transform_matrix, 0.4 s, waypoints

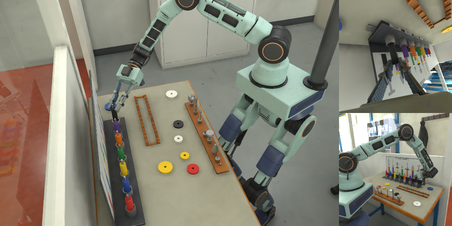R 562 -326 114, 78 46 -43, -50 86 1, 20. Base. Camera 891 630 946, -39 -63 -67, -83 56 -4
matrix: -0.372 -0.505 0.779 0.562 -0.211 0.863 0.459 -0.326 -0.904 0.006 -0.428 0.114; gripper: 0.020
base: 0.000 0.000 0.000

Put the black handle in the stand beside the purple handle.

matrix: -0.373 -0.503 0.780 0.561 -0.211 0.864 0.456 -0.326 -0.904 0.005 -0.429 0.098; gripper: 0.000
